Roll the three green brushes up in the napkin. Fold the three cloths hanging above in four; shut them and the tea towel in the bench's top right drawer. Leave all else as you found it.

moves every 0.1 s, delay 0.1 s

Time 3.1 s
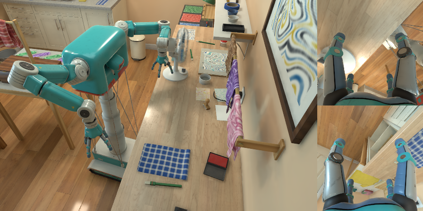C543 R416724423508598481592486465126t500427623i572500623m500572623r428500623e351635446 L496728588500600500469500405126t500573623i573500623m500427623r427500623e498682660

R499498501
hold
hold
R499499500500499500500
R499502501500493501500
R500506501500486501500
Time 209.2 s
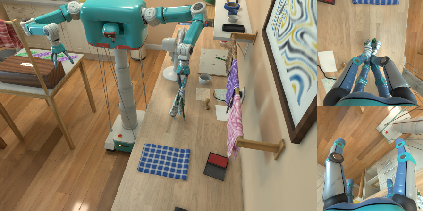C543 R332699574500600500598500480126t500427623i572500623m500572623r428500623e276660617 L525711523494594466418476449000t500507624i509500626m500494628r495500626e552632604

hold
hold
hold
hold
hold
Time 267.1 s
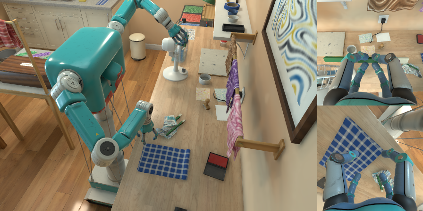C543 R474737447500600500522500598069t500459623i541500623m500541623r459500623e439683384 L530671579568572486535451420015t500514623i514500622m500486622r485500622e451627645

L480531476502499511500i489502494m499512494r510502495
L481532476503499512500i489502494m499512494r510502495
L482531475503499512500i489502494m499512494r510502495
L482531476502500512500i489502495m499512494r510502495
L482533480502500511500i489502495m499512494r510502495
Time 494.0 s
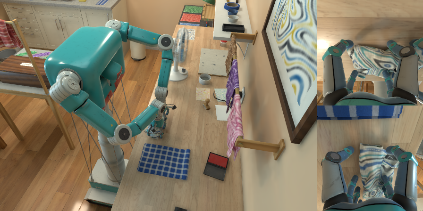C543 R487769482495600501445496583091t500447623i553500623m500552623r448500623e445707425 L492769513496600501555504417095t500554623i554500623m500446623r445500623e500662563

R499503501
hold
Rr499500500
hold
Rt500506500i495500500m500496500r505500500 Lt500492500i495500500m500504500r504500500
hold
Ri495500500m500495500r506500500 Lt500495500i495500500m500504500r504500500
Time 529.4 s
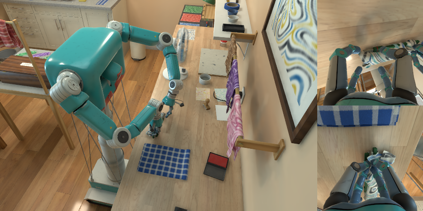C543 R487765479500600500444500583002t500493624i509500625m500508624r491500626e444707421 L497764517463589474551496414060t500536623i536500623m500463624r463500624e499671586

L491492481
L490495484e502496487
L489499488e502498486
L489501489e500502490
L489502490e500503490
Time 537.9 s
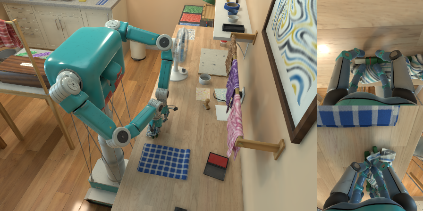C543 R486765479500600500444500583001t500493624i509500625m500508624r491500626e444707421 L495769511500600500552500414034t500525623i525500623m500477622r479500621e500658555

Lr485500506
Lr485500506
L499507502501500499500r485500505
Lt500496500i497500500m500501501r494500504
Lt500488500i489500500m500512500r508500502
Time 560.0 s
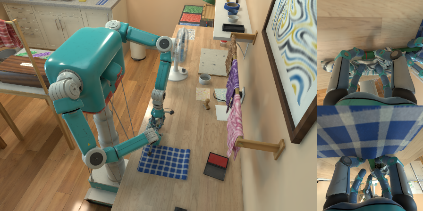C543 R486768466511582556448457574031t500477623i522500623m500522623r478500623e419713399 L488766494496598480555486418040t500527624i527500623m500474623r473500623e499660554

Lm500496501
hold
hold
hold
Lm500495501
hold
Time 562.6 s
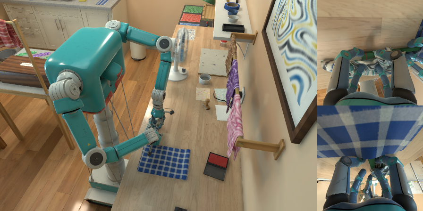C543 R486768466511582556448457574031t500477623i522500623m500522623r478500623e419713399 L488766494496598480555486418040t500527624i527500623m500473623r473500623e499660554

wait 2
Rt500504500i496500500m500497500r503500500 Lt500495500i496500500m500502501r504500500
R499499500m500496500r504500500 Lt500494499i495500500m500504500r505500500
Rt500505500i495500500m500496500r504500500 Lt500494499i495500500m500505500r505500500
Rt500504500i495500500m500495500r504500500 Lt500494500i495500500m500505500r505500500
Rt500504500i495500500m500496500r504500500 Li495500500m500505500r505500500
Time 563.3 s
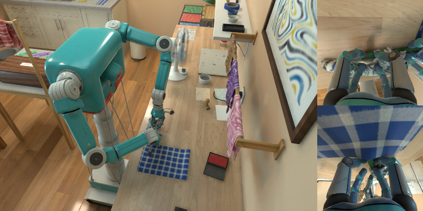C543 R486768466511582556448457574024t500481623i519500623m500519623r481500623e419713399 L488766494496598480555486418032t500522623i523500623m500477623r477500623e499661554

Rt500504500i495500500m500495500r505500500 Lt500495500i495500500m500504500r505500500
Rt500499500i500500499m500495500r505500500 Lt500494500i495500500m500505500r506500500
Ri501500499m500495500r505500500 Lt500494500i495500500m500505500r506500500
Rm500495500r505500500 Lt500495500i494500500m500505500r506500500
Rm500495500r505500500 Lt500494500i494500500m500505500r507500500
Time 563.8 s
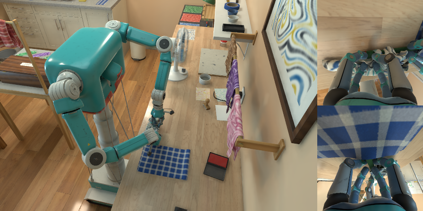C543 R486768466511582556448457574016t500483623i517500623m500513623r487500623e419713399 L487766494496598480555486418017t500514624i516500623m500483623r484500624e499661554

Rm500495500r505500500 Lt500494500i494500500m500505500r507500499
Rm500498500r505500500 L500499500t500494500i494500500m500506500r508500499
Rm500500499r506500500 Lt500494499i494500499m500507499r509500498
Rr507500501 Lt500493499i493500499m500503499r510500498
Rr508500501 Lt500492498i492500501r505500497
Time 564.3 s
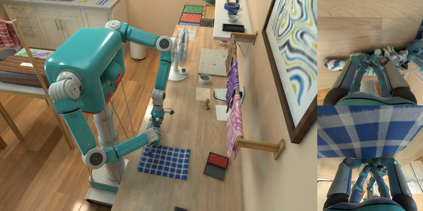C543 R486768466511582556448457574013t500482623i518500623m500509624r493500624e419713399 L488766494496598480555486418008t500507624i508500624m500485625r488500626e499661554

Rt500502499i497500499m500496498r509500498 Lt500492498i492500501
Rt500508497i490500496m500488494r512500490 Lt500494497i490500498m500504498r508500496
Rt500512495i484500492m500482490r517500485 Lt500490494i487500491m500512495r516500493
Rt500506498i490500496m500488494r509500491 Lt500484490i479500484m500519490r523500488
Rt500503499i493500497m500489495r503500498 Lt500481488i475500480m500521487r527500483
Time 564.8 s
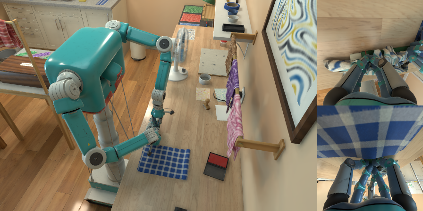C543 R486768466511582556448457574008t500488621i514500622m500509623r504500620e419713399 L488766494496598480555486418003t500506626i506500627m500489623r490500625e499661554

Rt500503498i491500496m500488494r502500499 Li476500482r524500485
Rt500504498i490500495m500487493r503500499
Rt500505497i488500494m500485491r506500498
R499500500t500506497i486500493m500484491r507500498 L499498500
Rt500507497i485500493m500483490r508500497 Lr523500484
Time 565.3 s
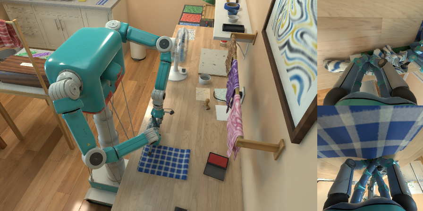C543 R486768466511582556448457574005t500489621i515500622m500508623r507500618e419713399 L488766494496598480555486418000t500504625i506500625m500490623r493500624e499661554

Rt500506497i483500491r507500496
Rt500506497i481500490m500484490r507500496
Rt500507496i479500488m500484489r508500494
Rt500508496m500484489r509500495 L500498500
R498500500i478500488m500484489
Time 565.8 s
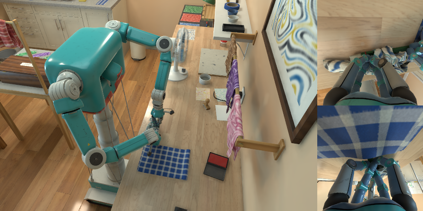C543 R486768465512582556448457574000t500491620i517500624m500503621r512500618e419713399 L487766494496598480555486418000t500504625i506500625m500490623r493500624e499660554

hold
Rr508500495
Rr508500494 L499498500
hold
hold
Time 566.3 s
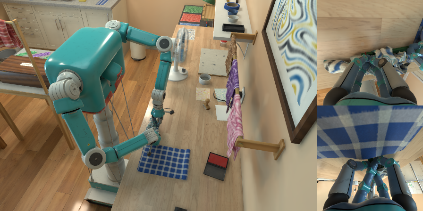C543 R486768465512582556448457574000t500492620i518500624m500501620r513500618e419713399 L488766494496598480555486418000t500504625i506500625m500490623r493500624e499660554

Rt500496502i495500498m500503501r491500505
Rt500501500i487500494m500495497r499500501
Rt500506496i479500489m500488492r507500495
Rt500509495i476500487m500484489r510500493
hold
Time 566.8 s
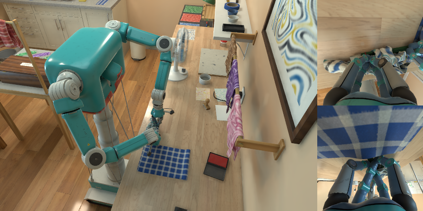C543 R486768465512582556448457574000t500491621i519500624m500501621r513500618e419713399 L488766494496598480555486418000t500504625i506500625m500490623r493500624e499660554

Rr509500493
hold
hold
hold
hold
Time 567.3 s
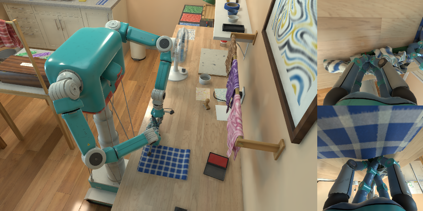C543 R486768465511582556448457574000t500491621i519500624m500500620r514500618e419713399 L488766494496598480555486418000t500504625i506500625m500490623r493500624e499660554

R499496499
R499493499
R500490499
R500489499
R499490499
R499491499
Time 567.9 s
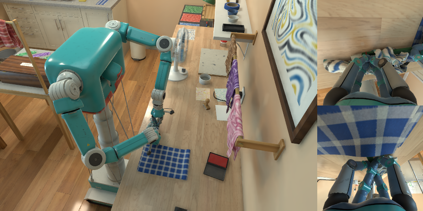C543 R486765465511582556448457574000t500491621i519500624m500500620r514500618e419713398 L488766494496598480555486418000t500504625i506500625m500490623r493500624e499660554

R499493499
hold
hold
hold
hold
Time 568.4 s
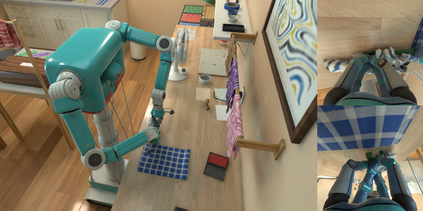C543 R486762465511582556448457574000t500491621i519500624m500500620r514500618e419712397 L488766494496598480555486418000t500504625i506500625m500490623r493500624e499660554

hold
hold
hold
hold
hold
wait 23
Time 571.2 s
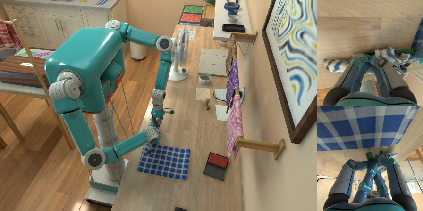C543 R486763465511582556448457574000t500491621i519500624m500500620r514500618e419712397 L488766494496598480555486418000t500504625i506500625m500490623r493500624e499660554

hold
hold
hold
hold
hold
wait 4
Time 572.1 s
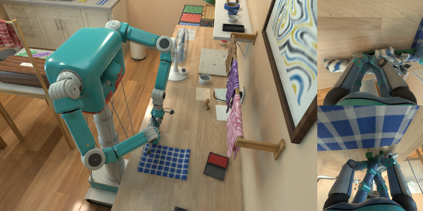C543 R486763465511582556448457574000t500491621i519500624m500500620r514500618e419712397 L488766494496598480555486418000t500504625i506500625m500490623r493500624e499660554

hold
hold
hold
hold
hold
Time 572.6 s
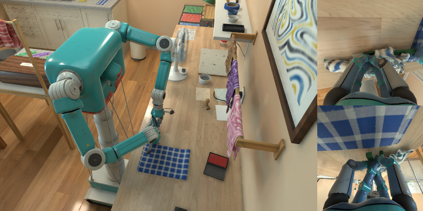C543 R486763465511582556448457574000t500491621i519500624m500500620r514500618e419712397 L488766494496598480555486418000t500504625i506500625m500490623r493500624e499660554

hold
hold
hold
R499498495
R498497491
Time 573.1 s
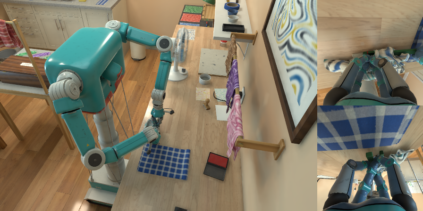C543 R486762464511582556448457574000t500491621i519500624m500500620r514500618e419712397 L488766494496598480555486418000t500504625i506500625m500490623r493500624e499660554

R498497488
R497498488r506500493
R497498489r503500491e494499496
R498497489e494499496
R498497489r502500493
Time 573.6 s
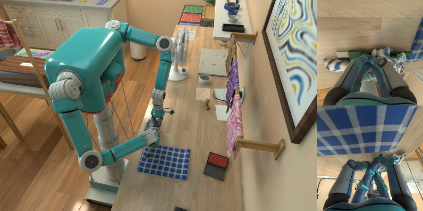C543 R485762458511582556448457574000t500492620i519500624m500501621r513500616e416711394 L488766494496598480555486418000t500504625i506500625m500490623r493500624e499660554

R497497488r502500496
R497497489r501500499
R498497489t500502499i487500494m500494496r494500505
R498497489t500497501i493500497m500501500r489500508
R498498489
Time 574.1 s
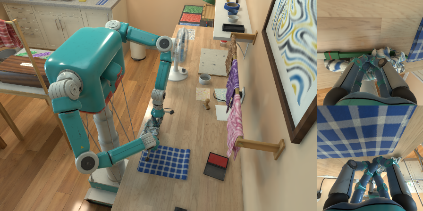C543 R484761452511582556448457574000t500492621i517500624m500502621r512500613e414709390 L488766494496598480555486418000t500504625i506500625m500490623r493500624e499660554

R498498493i493500497m500499499
Rt500504498i487500493m500490494r498500502
Rt500510495i480500489m500483489r505500497
Rt500510495i479500488m500482488r506500496
Rt500504498i484500491m500487492r501500500
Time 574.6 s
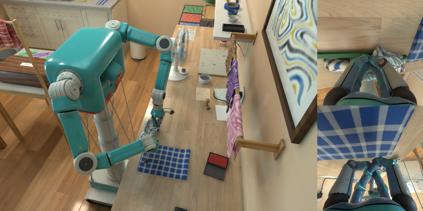C543 R484760450511582556448457574000t500493620i516500624m500503622r510500615e413708389 L488766494496598480555486418000t500504625i506500625m500490623r493500624e499660554

Rt500497502i494500497m500497499r492500506
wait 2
Rt500502499i490500495m500492495r496500503
Rt500507496i482500491m500485490r502500499
Rt500509494i479500488m500481487r506500496
Rt500506496i482500490m500485490r503500498
Rt500499500i492500496m500495497r494500504
Rt500497501i494500497m500497498r492500505
Rt500498501m500497498
Ri492500496m500495497r494500504
Rt500505497i485500492m500487492r501500500
Rt500510494i479500488m500481487r506500496
Rt500509495
Rt500503499i486500493m500489493r499500501
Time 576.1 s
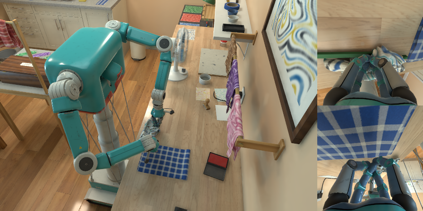C543 R484760450511582556448457574000t500493620i516500623m500503622r510500615e413708389 L488766494496598480555486418000t500504625i506500625m500490623r493500624e499660554

Rt500497502i494500498m500497499r492500506
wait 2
Rt500504497i486500493m500489492r499500501
Rt500502501i493500499m500499499r488500507
Rm500499500
Rt500501502i493500499
Rt500504501i491500498r489500507
Rt500505500i491500498
Rt500506499i490500498
Ri490500497
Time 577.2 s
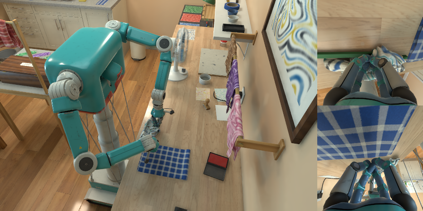C543 R484761450511582556448457574003t500492625i513500626m500508625r506500618e413708389 L488766494496598480555486418000t500504625i506500625m500490623r493500624e499660554

Rt500507496i489500495m500490495r496500503
Rt500508496i489500494m500489494r497500502
Ri489500494
Rt500508496
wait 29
R499498500t500506496i491500495m500492495r493500503 Lt500486491i480500486m500517490r519500487
R499497499t500498498i498500497m500501497r485500505 Lt500498496i493500493m500506496r506500494
R499496499t500490499i506500498m500510498r476500506 L499498501t500510498i508500497m500495499r492500498
R499496499t500488499i508500498m500511498r475500506 Lt500514500i512500498m500491500r488500499
R499495499t500492499 L500498500t500512500i513500499m500490501r488500500
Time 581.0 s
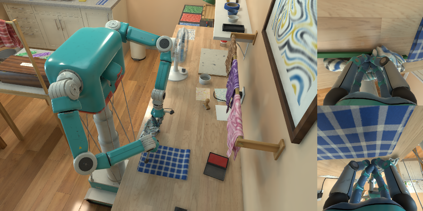C543 R483760449511582556448457574009t500488624i512500624m500511624r498500619e413708388 L487766494496598480555486418004t500507623i508500623m500490622r491500623e499660554

R499495499i504500500m500505501 Li508500501m500494502r492500501
R499496499m500503501r497500501 Li503500501r497500501
R499496499 L499498500
R499496499
R498495500499500500500t500496500i504500500m500504500r496500500 L499497501t500503500i503500500m500497500r498500500
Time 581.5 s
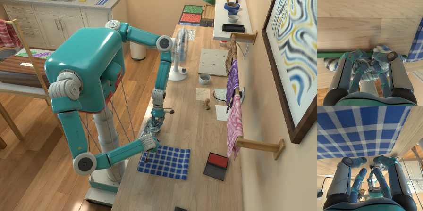C543 R483758449511582556448457574025t500481623i519500623m500519623r480500623e413707388 L488765494496598480555486418024t500519623i519500623m500481623r481500623e499660554

R496493504493499500500t500490500i510500500m500510500r490500500 L501491504501500500500
R493491508487499500500 L503484508503500499500
R492490510484499499500 L504481510504500499500i501500500
R492490509483499499500 L504481511505500499500t500501500i501500500m500499500r498500500
R492490509483500499500 L505486519506500499500e502482505
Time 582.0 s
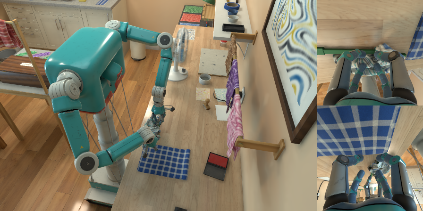C543 R481755451511590542447470579044t500471623i528500623m500528623r472500623e416706387 L489760497497599484555488418030t500522623i522500623m500478623r479500623e500655555

R492490509483500499500e517500510 L508492528506500499500e503485510
R492490510483499499500 L510495533506500499500
R492491510483499500500 L510496534506500499500
R493490509483499499500 L510494533506500498500
R492491508484499499500 L509495531506500498500
